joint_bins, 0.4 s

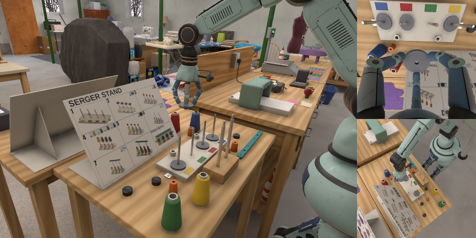R joints -15 28 87 -2 58 -49, 520 135 208, 1 0 -100, 42 91 0, 53, tips 0 -34 147, 30 18 147, -30 17 147. Torso joints 279. Camera 38 811 505, 55 -73 -41, -78 -62 5

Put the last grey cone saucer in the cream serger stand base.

107 112 172 124 100 155 68 128 128 128 128 128 128 128 128 128 128
